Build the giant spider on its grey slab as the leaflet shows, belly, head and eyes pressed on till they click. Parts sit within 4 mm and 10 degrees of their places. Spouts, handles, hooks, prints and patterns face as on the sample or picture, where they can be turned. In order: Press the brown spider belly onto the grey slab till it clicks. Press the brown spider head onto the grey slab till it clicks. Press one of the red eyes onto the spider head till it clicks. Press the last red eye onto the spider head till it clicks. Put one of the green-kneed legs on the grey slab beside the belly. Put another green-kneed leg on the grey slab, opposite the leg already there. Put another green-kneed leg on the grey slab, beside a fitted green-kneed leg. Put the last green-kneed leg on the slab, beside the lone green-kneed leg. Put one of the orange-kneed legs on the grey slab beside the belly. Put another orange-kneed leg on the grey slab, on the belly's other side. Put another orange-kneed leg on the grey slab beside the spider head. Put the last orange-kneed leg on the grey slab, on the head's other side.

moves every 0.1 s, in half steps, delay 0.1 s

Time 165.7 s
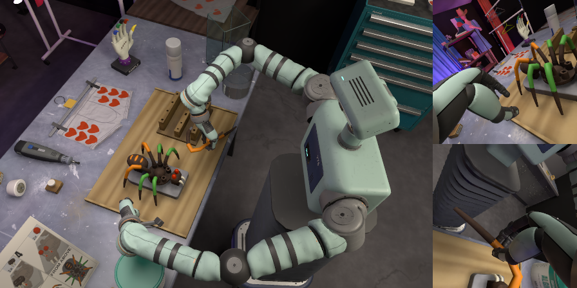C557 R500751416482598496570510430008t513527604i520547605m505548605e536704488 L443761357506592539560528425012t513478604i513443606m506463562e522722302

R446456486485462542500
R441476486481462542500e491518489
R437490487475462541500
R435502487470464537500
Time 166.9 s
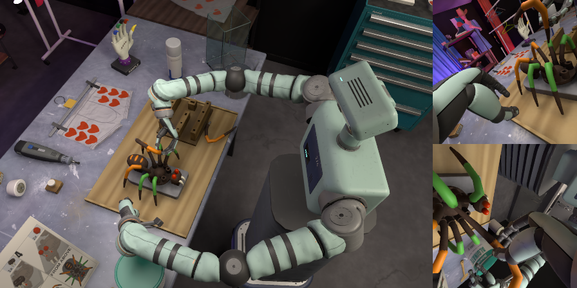C557 R462747404454547425587538470008t513527604i520548605m505547605e528725471 L442762357506592539560528425012t513478604i513443606m506463562e522722301

hold
L504492499
L503470490e496498505
L502446486499504504500
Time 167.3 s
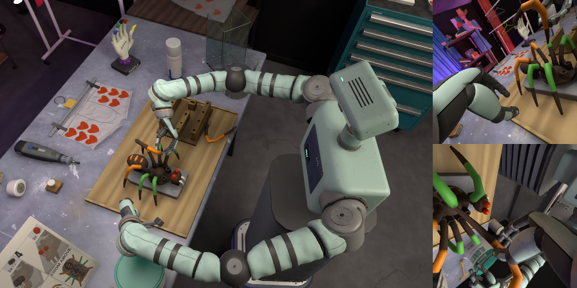C557 R462748404453547425587539470008t513527604i519548605m505547605e528725471 L443761357506592539560528425012t513478604i513443606m506463562e522722301

L514434508496516522500
L529430536495526538500
L534436552497532545500
L536444561501536546500
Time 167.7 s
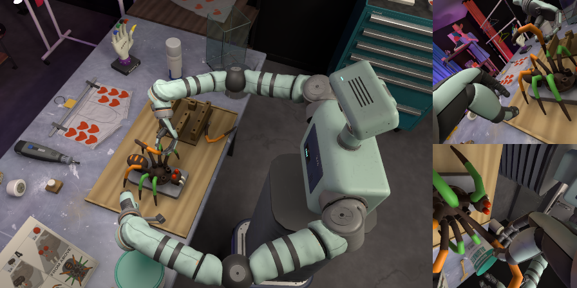C557 R461748404453547425587539470008t513527604i519548605m505547605e528724470 L445748359496593537547534419012t513478604i513443606m506463562e523718297

L534450560503536547500
L532452560505538545500
L533454558510540545500
L531454555512540543500e494514527
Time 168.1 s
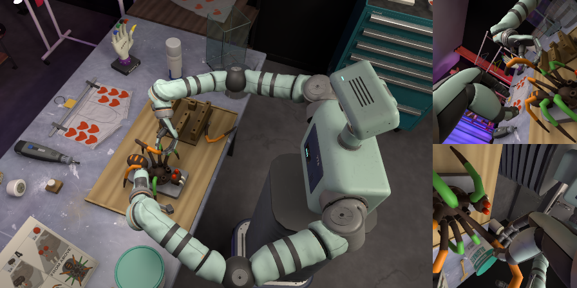C557 R462748404453547425587539470008t513527604i519548605m505547605e528724470 L450738371476588540514544411012t513478604i513443606m506463562e523720297

L530454553514540542500
L528458552515538540500
L517476549512530529500
L506494542509520517500
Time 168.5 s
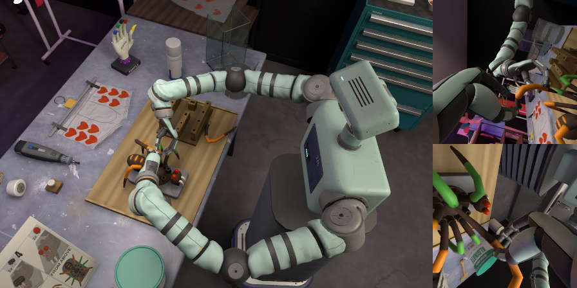C557 R461748404453547425587539470008t513527604i519548605m505547605e528724470 L456727385463571559466549420012t513478604i513443606m506463562e522724304

L503500524
L504500507501502502500
Ri500496500
hold
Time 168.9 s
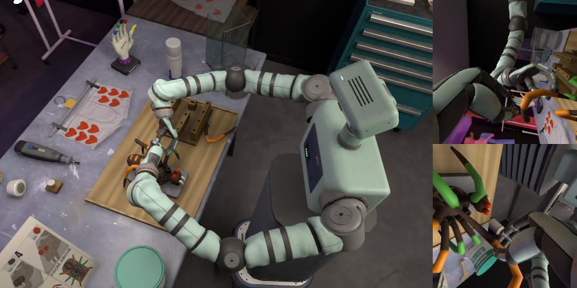C557 R461748405453547425587538470008t513527604i519548605m505547605e528724470 L456726392463566565455549425012t513478604i513443606m506463562e521725310

L503496497
hold
L500500506498500501500
L497508516495498503500
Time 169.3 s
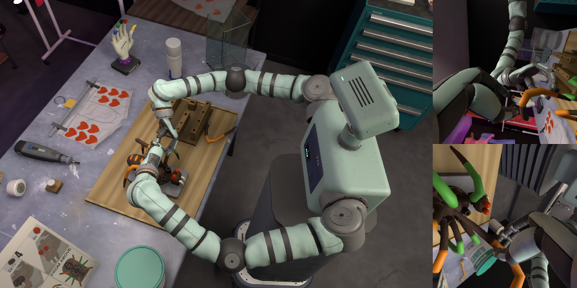C557 R462748404453547425587539470008t513527604i520548606m505547605e528724470 L457726391463566566455549425012t513478604i513443606m506463562e521725310

L496514522495496503500
L493518523495496503500
L494516521t500495500i500506500
L495512515
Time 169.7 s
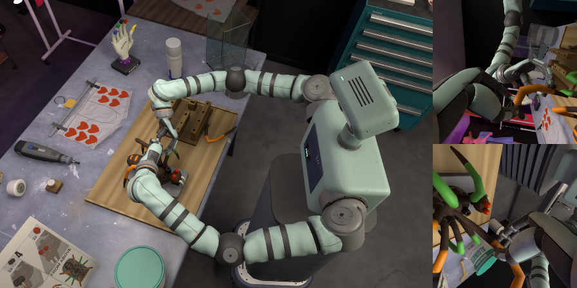C557 R461748405453547425587539470008t513527604i520548606m505547605e528724470 L455730396461568562456545423012t513478604i513443606m506463562e520725314

L499508510i500507499
Lt500496500i500507499
Lt500496500i501506500
Lt500499500i500502500
